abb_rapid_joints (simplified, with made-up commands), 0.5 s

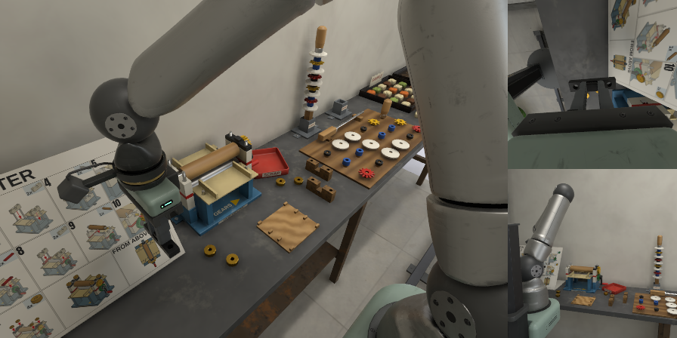R joints 28 33 64 117 -37 54 -34, 442 173 183, 1 0 -100, 100 0 1, 19. Torso joints 513. Base. Camera 111 284 569, 55 -56 -62, -70 -72 2
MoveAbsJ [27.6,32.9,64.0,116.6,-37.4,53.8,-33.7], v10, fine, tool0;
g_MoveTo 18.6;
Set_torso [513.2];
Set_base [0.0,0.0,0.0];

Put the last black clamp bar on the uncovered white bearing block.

MoveAbsJ [37.0,34.5,65.0,103.5,-34.6,64.8,-50.3], v300, fine, tool0;
g_MoveTo 0.0;
Set_base [0.0,0.1,0.0];
